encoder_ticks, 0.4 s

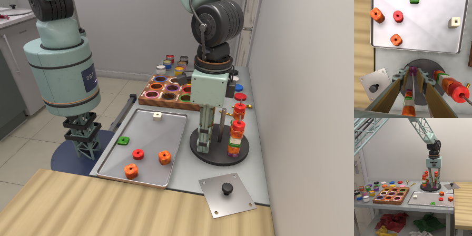R joints 32 50 89 0 41 -28, 762 -462 905, 0 0 -100, 8 100 0, 29. Torso joints 153. Camera 768 -981 1365, -14 79 -59, 98 18 1
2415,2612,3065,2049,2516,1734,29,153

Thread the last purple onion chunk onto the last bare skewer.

2416,2614,3067,2049,2510,1733,42,153
